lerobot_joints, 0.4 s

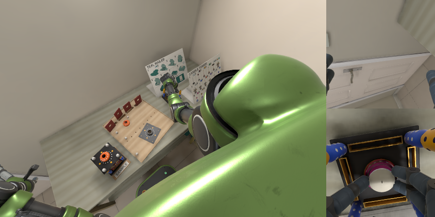R joints 28 31 53 -37 -72 -105, 568 -547 48, -2 4 -100, 8 100 3, 30, tips 0 -24 145, 12 24 147, -12 24 146. L joints 25 0 130 0 -109 -1, 524 426 301, 80 37 -47, -43 -20 -88, 126, tips 0 75 145, 12 -74 147, -12 -74 147. Torso joints 689. Base. Head -40 57. Camera 87 -45 901, 42 -34 -84, -64 -77 0
{"right_j1.pos": 27.9, "right_j2.pos": 31.1, "right_j3.pos": 52.6, "right_j4.pos": -37.1, "right_j5.pos": -71.9, "right_j6.pos": -105.4, "right_grip.pos": 24, "right_thumb_x.pos": 0.0, "right_thumb_y.pos": -23.8, "right_thumb_z.pos": 145.2, "right_index_x.pos": 11.5, "right_index_y.pos": 23.7, "right_index_z.pos": 146.6, "right_middle_x.pos": -11.5, "right_middle_y.pos": 23.9, "right_middle_z.pos": 146.4, "left_j1.pos": 25.3, "left_j2.pos": 0.1, "left_j3.pos": 130.3, "left_j4.pos": 0.3, "left_j5.pos": -108.6, "left_j6.pos": -0.5, "left_grip.pos": 100, "left_thumb_x.pos": 0.0, "left_thumb_y.pos": 75.2, "left_thumb_z.pos": 145.4, "left_index_x.pos": 11.5, "left_index_y.pos": -74.1, "left_index_z.pos": 146.5, "left_middle_x.pos": -11.5, "left_middle_y.pos": -74.1, "left_middle_z.pos": 146.5, "t1.pos": 689.0, "forward.pos": 0.0, "left.pos": 0.0, "turn_left.pos": 0.0, "pan.pos": -39.5, "tilt.pos": 57.3}

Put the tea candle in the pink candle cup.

{"right_j1.pos": 27.9, "right_j2.pos": 30.6, "right_j3.pos": 55.3, "right_j4.pos": -36.8, "right_j5.pos": -73.6, "right_j6.pos": -106.7, "right_grip.pos": 31, "right_thumb_x.pos": 0.0, "right_thumb_y.pos": -28.7, "right_thumb_z.pos": 145.5, "right_index_x.pos": 11.5, "right_index_y.pos": 28.9, "right_index_z.pos": 147.3, "right_middle_x.pos": -11.5, "right_middle_y.pos": 29.1, "right_middle_z.pos": 147.0, "left_j1.pos": 25.3, "left_j2.pos": 0.1, "left_j3.pos": 130.4, "left_j4.pos": 0.4, "left_j5.pos": -108.6, "left_j6.pos": -0.5, "left_grip.pos": 100, "left_thumb_x.pos": 0.0, "left_thumb_y.pos": 75.2, "left_thumb_z.pos": 145.4, "left_index_x.pos": 11.5, "left_index_y.pos": -74.1, "left_index_z.pos": 146.5, "left_middle_x.pos": -11.5, "left_middle_y.pos": -74.1, "left_middle_z.pos": 146.5, "t1.pos": 689.0, "forward.pos": 0.0, "left.pos": 0.0, "turn_left.pos": 0.0, "pan.pos": -39.4, "tilt.pos": 57.1}
